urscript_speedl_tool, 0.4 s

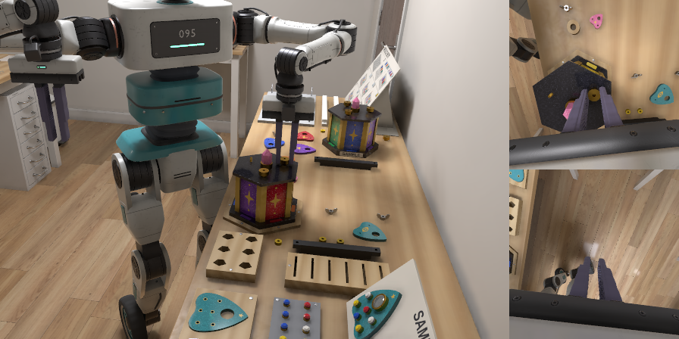R -406 396 900, 0 100 0, -100 0 -4, 16. L 99 526 1087, 0 100 0, 100 0 -6, 23. Base. Camera 683, 2 46 89, 100 -4 0

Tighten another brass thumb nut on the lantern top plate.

speedl(in_tool([0.000, 0.000, 0.000, 0.00, 0.00, 0.00]), a=5) # right
rq_move(224) # right
speedl(in_tool([0.000, 0.000, 0.000, -0.01, 0.01, 2.09]), a=5) # left
rq_move(227) # left
set_base([0.000, 0.000, 0.000])
